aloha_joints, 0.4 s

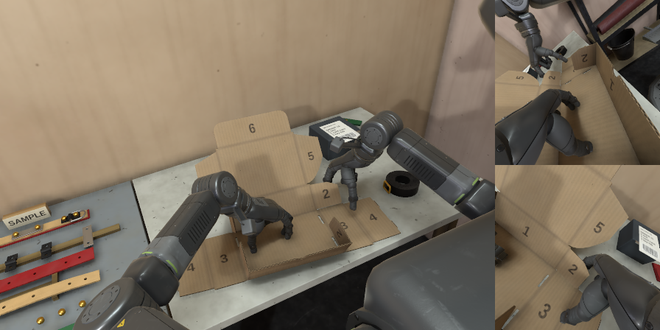R joints 36 22 -22 87 34 -87 24, 530 -189 33, -25 20 -95, 97 4 -25, 88, tips 16 -5 124, 24 99 125, 6 99 125, -10 40 66, -22 39 60. L joints 58 24 -68 75 85 -61 -47, 499 28 17, 1 0 -100, -8 100 -1, 73, tips 15 -3 125, 24 -91 125, 7 -91 125, -10 -40 66, -22 -40 60. Torso joints 310. Base. Camera -41 252 658, 77 -27 -58, -40 -91 -10
[1.020, 0.410, -1.179, 1.302, 1.482, -1.063, -0.823, 0.76, 0.015, -0.003, 0.125, 0.024, -0.091, 0.125, 0.007, -0.091, 0.125, -0.010, -0.040, 0.066, -0.022, -0.040, 0.060, 0.630, 0.383, -0.391, 1.513, 0.599, -1.511, 0.425, 0.92, 0.016, -0.005, 0.124, 0.024, 0.099, 0.125, 0.006, 0.099, 0.125, -0.010, 0.040, 0.066, -0.022, 0.039, 0.060, 0.310, 0.000, 0.000, 0.000]

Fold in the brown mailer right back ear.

[1.004, 0.402, -1.185, 1.273, 1.487, -1.060, -0.853, 0.77, 0.011, -0.005, 0.124, 0.024, -0.090, 0.125, 0.007, -0.098, 0.126, -0.010, -0.040, 0.067, -0.021, -0.040, 0.060, 0.625, 0.384, -0.396, 1.549, 0.593, -1.536, 0.443, 0.92, 0.015, -0.005, 0.124, 0.024, 0.099, 0.125, 0.006, 0.099, 0.125, -0.010, 0.040, 0.066, -0.021, 0.039, 0.060, 0.309, 0.000, 0.000, 0.000]
